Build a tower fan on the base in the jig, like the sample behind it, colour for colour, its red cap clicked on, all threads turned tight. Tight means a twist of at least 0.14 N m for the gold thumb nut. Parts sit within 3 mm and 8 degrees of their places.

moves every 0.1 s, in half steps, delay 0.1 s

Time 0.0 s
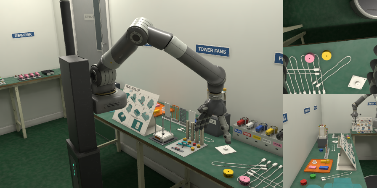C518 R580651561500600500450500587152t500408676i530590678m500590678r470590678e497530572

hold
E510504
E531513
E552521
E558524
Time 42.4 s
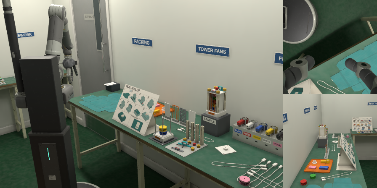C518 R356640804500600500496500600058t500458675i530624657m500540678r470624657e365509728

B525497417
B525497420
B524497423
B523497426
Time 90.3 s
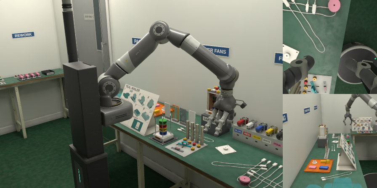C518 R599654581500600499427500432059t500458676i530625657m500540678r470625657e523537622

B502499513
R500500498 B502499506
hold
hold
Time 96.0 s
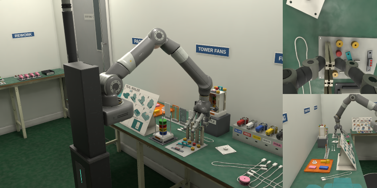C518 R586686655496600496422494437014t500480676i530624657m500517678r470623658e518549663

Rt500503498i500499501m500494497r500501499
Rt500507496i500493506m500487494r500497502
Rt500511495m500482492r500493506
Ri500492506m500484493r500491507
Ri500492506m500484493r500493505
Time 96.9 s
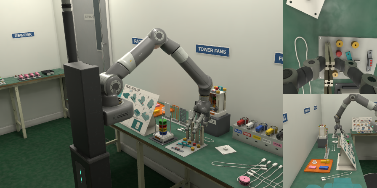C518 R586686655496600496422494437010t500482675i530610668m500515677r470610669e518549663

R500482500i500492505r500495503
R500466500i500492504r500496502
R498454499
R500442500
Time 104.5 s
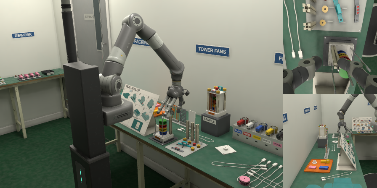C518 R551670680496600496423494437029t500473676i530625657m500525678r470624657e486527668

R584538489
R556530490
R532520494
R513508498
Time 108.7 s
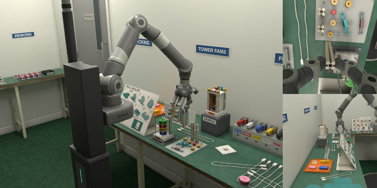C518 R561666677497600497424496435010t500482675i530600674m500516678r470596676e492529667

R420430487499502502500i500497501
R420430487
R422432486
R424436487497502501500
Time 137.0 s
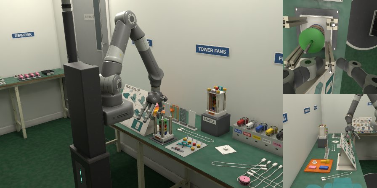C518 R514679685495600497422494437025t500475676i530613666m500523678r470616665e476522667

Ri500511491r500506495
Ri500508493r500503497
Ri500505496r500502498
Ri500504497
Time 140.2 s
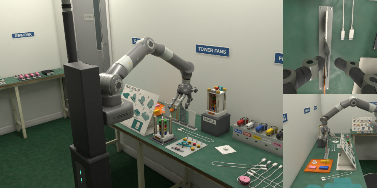C518 R570682733493600495422491437017t500479676i530625657m500519678r470621660e503564690

R500516500t500503499i500498502m500495498r500502498
R501508498t500506498i500493506m500491497r500496504
Rt500500501i500501499m500501501r500501499
hold
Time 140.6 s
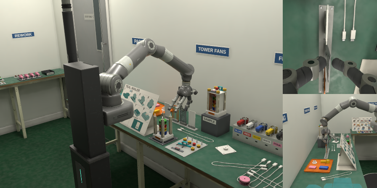C518 R570685733493600495423491437009t500481675i530623659m500514676r470623658e503566691

hold
Rt500503501m500497501
Rt500505500m500495500
Rt500506500m500494500
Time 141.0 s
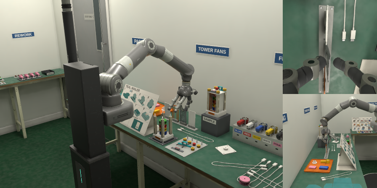C518 R570685733493600495422491437011t500482676i530624657m500515678r470624657e503566691

Rt500506500m500494500
Rt500506500m500495500
Rt500501499m500498499
Rt500503498i500498502m500494497r500498502
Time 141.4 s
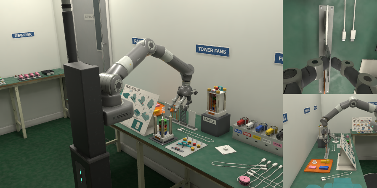C518 R570685733493600495422491437000t500487677i530625657m500510679r470624657e503566691

Rt500506497i500494505m500490495r500493506
Rt500508497i500493506m500488495r500493506
Ri500492506m500489495r500492506
Ri500492506r500492506
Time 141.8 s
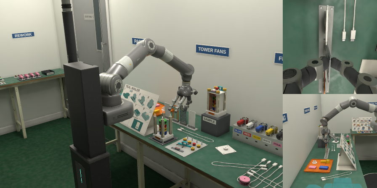C518 R570685733493600495422491437000t500488676i530619662m500509678r470619662e503566691

Ri500492506r500492506
Ri500492505r500492505
R500496500i500492505r500492505
R500484500i500492505r500492505
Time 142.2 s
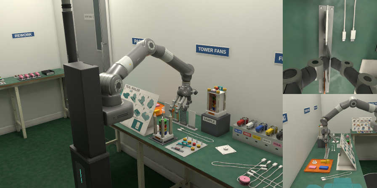C518 R570685733493600495422491437000t500488676i530611668m500509678r470610668e503566691

R500468500i500492505r500492505
R497452497i500492504r500492504
R492444491i500493504r500495502
R478438471i500494503r500497501
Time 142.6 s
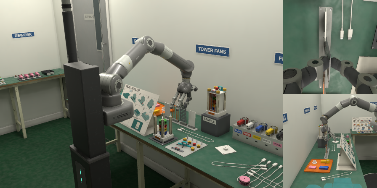C518 R570679733493600495422491438000t500488676i530601673m500509678r470600674e502562690

R463438449r500496501
R454438436
R451442432
R449444432
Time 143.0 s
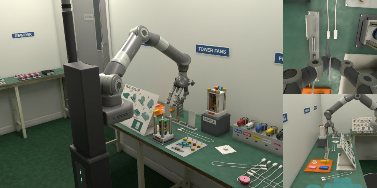C518 R561664721494600496422492437000t500488676i530595676m500509678r470594676e494545684

R450446430e459426448
R450446430e459432441
R450446430e457438441
R450448430497500501500
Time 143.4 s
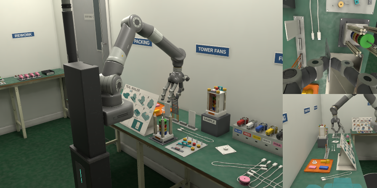C518 R550652706494600496422493437000t500488676i530595676m500509678r470594676e484529672

R450448430
R453454435
R460460444
R471474460
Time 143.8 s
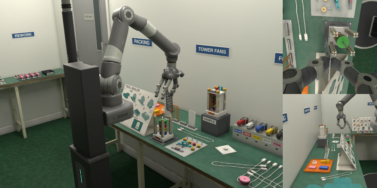C518 R540641691494600496422493437000t500488676i530595676m500509678r470594676e474516657

R483486475
hold
R499500497
hold
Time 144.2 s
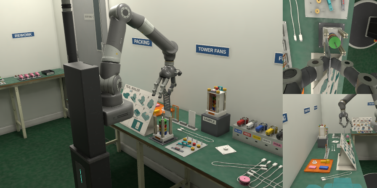C518 R536638687494600495422492437000t500488676i530595676m500509678r470594676e470513650

hold
R502502501501500503500
R503508499502500505500
R501518498502500507500
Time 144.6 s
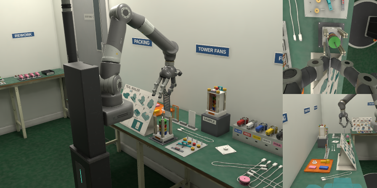C518 R536639687492600495423491437000t500488676i530595676m500509678r470594676e471513651

R499526497502500505500
R500524500
R500516500
R500508500
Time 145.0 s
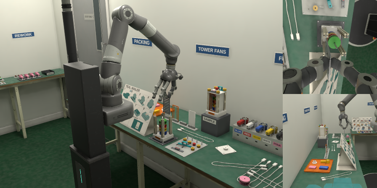C518 R536643687489599497423490437000t500488676i530595676m500509678r470594676e473515653

hold
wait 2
R500502500
R500504500
R500506500
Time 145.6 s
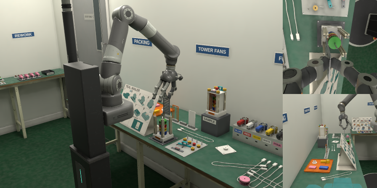C518 R536644687489599497423490437000t500488676i530595676m500509678r470594676e474515654

R500508500
R500510500
R500508500
R500508500
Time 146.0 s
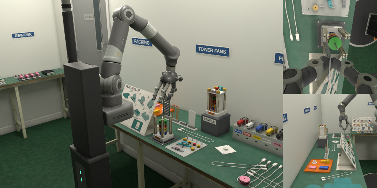C518 R536646687489599497423490437000t500488676i530595676m500509678r470594676e474516655

R500508500
R500506500
hold
hold
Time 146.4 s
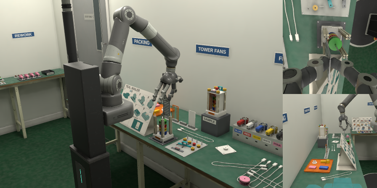C518 R536648687489599497423490437000t500488676i530595676m500509678r470594676e475516656

hold
R500512500
R500524500
R500540500
R499552497
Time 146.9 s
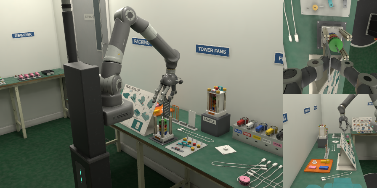C518 R537651687489599497423490437000t500488676i530595676m500509678r470594676e476517657

R499558497
R500558500
R500556500
R500554500
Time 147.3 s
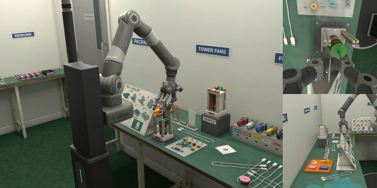C518 R536664687489599496423489437000t500488676i530595676m500509678r470594676e481522664

R500552500
R500548500
R501534498
R500520500
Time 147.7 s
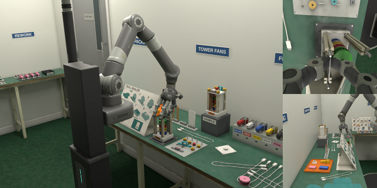C518 R536676687489599496423489437000t500488676i530595676m500509678r470594676e486528670

R500508500
hold
hold
Rt500505498m500492497
Rt500502499m500497499
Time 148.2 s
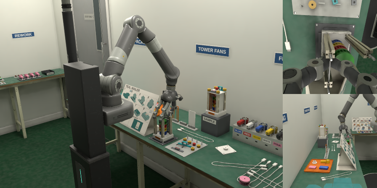C518 R536677687489599497423490437000t500488676i530595676m500509678r470594676e488529671

Rt500499500m500501500
Rt500498500m500502500
Rt500497500m500503500
Rt500496500m500504500
Rt500495500i500514492m500505500r500514493
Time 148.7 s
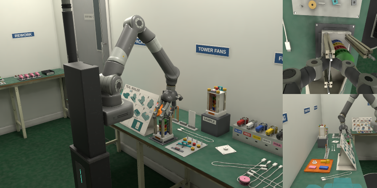C518 R536677686489599497423490437002t500486676i530595676m500511678r470594676e488529671

Ri500519489r500517491
Ri500520488r500521488
Ri500517488r500514490
Ri500511491r500512491
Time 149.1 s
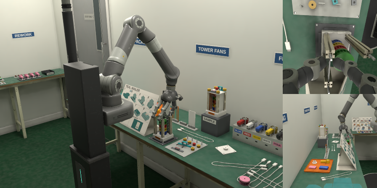C518 R536677686489599497423490437011t500482676i530609668m500516678r470607669e488529671

Ri500507494r500509493
Rr500506496
Ri500502498r500503498
hold
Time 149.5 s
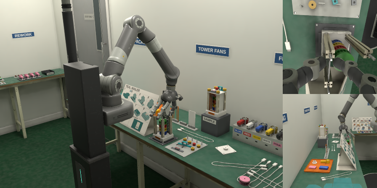C518 R536677687489599497423490437012t500481676i530623658m500516678r470624657e488529671

R500496500t500498500m500502500
R500482500
R500466500t500499500
R506450506
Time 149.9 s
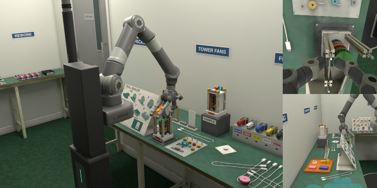C518 R537676687489599497423490437014t500480676i530624657m500517678r470624657e487529670

R518448517
R544470538e509508505
R565498556498500499500e532534530
R575514564
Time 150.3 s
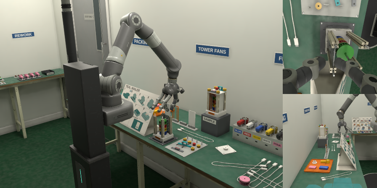C518 R539666689490599497423490437015t500480676i530624657m500518678r470625657e485526668

R575520564499500497500
R573520563
R573522563501500496500
R575524564501500496500
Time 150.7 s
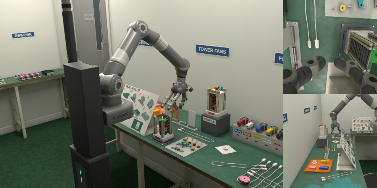C518 R558670705490599495423489437015t500480676i530624657m500518678r470625657e494539678

R573524563499500496500
R565522558
R557520549
R540516533
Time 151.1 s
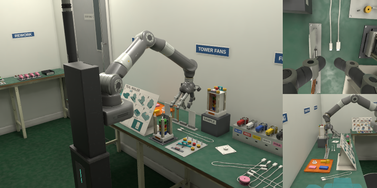C518 R573675719492599494423490438015t500480676i530624657m500518678r470625657e503555685

R523512519
R509506510
hold
hold
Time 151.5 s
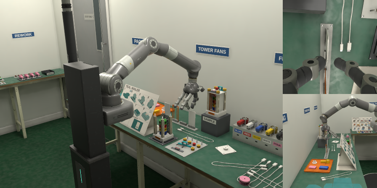C518 R579678724492600494423490437015t500480676i530624657m500518678r470625657e507563687

hold
R500508500501500498500
R499518502
R500526500
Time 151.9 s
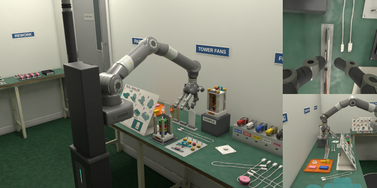C518 R580678724493600495422491437015t500480676i530624657m500518678r470625657e507563687

R502530501
R500526500
R500516500
hold
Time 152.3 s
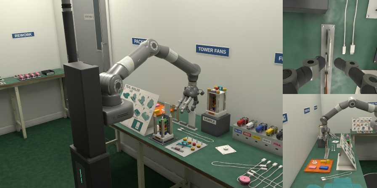C518 R580684724493600495423491437015t500480676i530624657m500518678r470625657e508567688

hold
hold
Rt500505500m500495500
hold
Rt500505500m500495500
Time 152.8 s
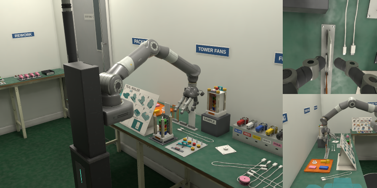C518 R580685724493600495422492437014t500481676i530624657m500517678r470625657e508567688

Rt500505500m500495500
Rt500505500m500495500
Rt500505500m500495500
Rt500501499m500498499
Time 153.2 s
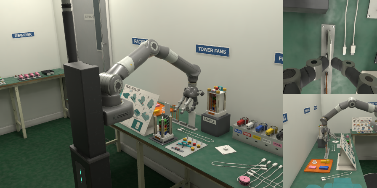C518 R580685724494600495422492437001t500487676i530624657m500511678r470625657e508567688

Rt500503498i500498502m500494497r500499501
R500502500t500505497i500495504m500490495r500495504
Rt500507497i500493506m500489495r500492507
Ri500492506r500492506
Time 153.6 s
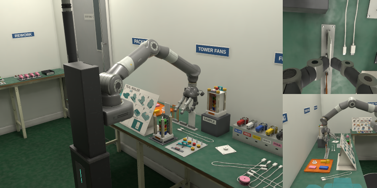C518 R580685724493600495422492437000t500488675i530623658m500509678r470623658e508567688

R500490500i500492506r500492506
R500474500i500492506r500492506
R500458500i500492505r500492505
R500446500500498500500i500492505r500492505
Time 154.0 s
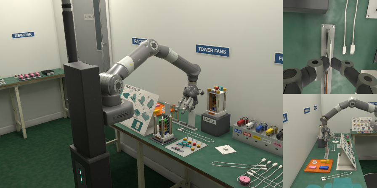C518 R580683724493600495422492437000t500488675i530613666m500509677r470613666e508566687

R493434496500484500500i500492505r500493505
R481420489500466500500i500492505r500492505e479436474
R459418477499454502500i500492504r500495503
R440430465499452502500i500491504r500501499
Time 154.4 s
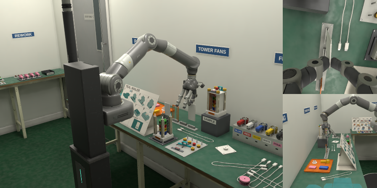C518 R578668723495600494431492428000t500488675i530603672m500509677r470604673e504555684

R425444459500452500500r500501499
R420450456498452499500
R419452453497452501500r500497501
R419452453497454501500
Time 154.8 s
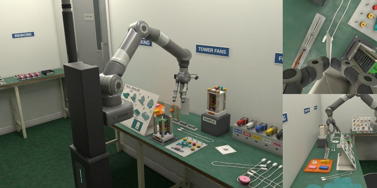C518 R563655714498600493462493408000t500488675i530595676m500509677r470602673e492535675

R419452453497454501500r500496502
R419452453497452501500r500496502
R419452453499454502500
R419452453499454502500
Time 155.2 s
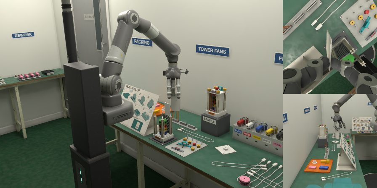C518 R545644704501600492498492400000t500488675i530595676m500509677r470598675e479520661

R419454453497452501500r500498501
R419454453497452501500
R428472458497452501500
R442504467497448501500
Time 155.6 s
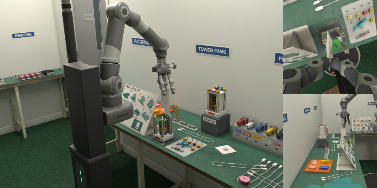C518 R527634694504600493533492406000t500488675i530595676m500509677r470596676e466509641

R463526479497456503500
R484530492499472504500
R494522498499486502500
R499508497
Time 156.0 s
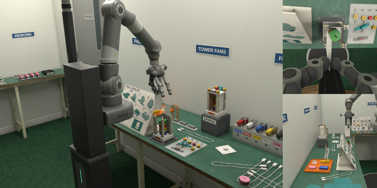C518 R518637689505600494561492421000t500488675i530595676m500509677r470596676e463507635

hold
hold
hold
R500508500501502498500
